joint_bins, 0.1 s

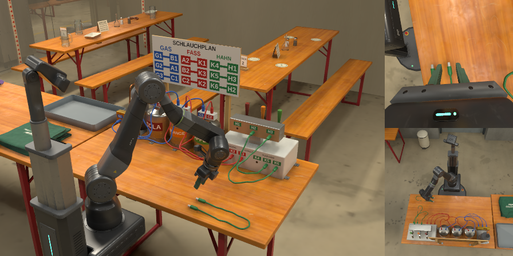R joints 42 37 88 21 72 -136, 379 -265 91, 4 43 -90, 100 -9 0, 34. Torso joints 374. Base. Camera -946 -1061 1099, 76 48 -43, 53 -85 -1

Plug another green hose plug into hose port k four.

129 130 128 128 127 127 79 128 128 128 128
